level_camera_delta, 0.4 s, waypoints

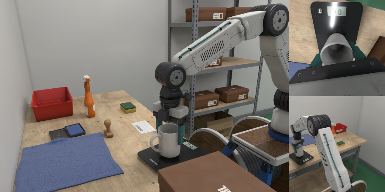R 77 383 693, 0 100 0, 74 0 -67, 78. Camera 474, -1 31 95, 100 3 0

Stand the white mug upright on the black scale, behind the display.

R500503500500500500488
